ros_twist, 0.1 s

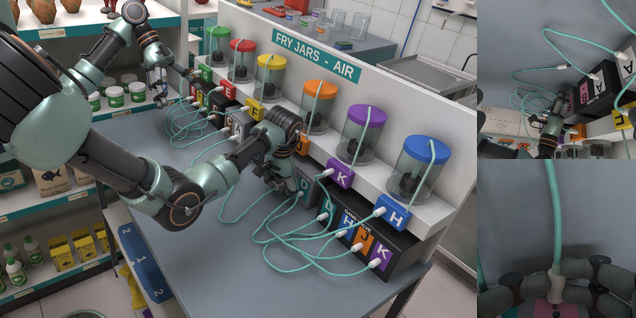R 625 -290 884, 20 4 -98, 17 98 7, 6, tips 0 -12 128, 12 10 130, -12 11 130. L 558 38 1069, 9 -66 -75, 99 14 0, 126, tips 0 75 146, 12 -74 146, -12 -74 147. Base. Camera -28 -668 1516, 63 51 -59, 67 -74 7

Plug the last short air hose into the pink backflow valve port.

right_twist: {linear: {x: 0.008, y: 0.003, z: 0.008}, angular: {x: -0.08, y: -0.05, z: 0.08}}
right_gripper: {position: 0.000}
right_thumb: {thumb_x: 0.000, thumb_y: 0.000, thumb_z: 0.000}
right_index: {index_x: 0.000, index_y: 0.000, index_z: 0.000}
right_middle: {middle_x: 0.000, middle_y: 0.000, middle_z: 0.000}
left_twist: {linear: {x: 0.000, y: 0.000, z: 0.000}, angular: {x: 0.00, y: 0.00, z: 0.00}}
left_gripper: {position: 0.126}
left_thumb: {thumb_x: 0.000, thumb_y: 0.000, thumb_z: 0.000}
left_index: {index_x: 0.000, index_y: 0.000, index_z: 0.000}
left_middle: {middle_x: 0.000, middle_y: 0.000, middle_z: 0.000}
cmd_vel: {linear: {x: 0.000, y: 0.000}, angular: {z: 0.00}}
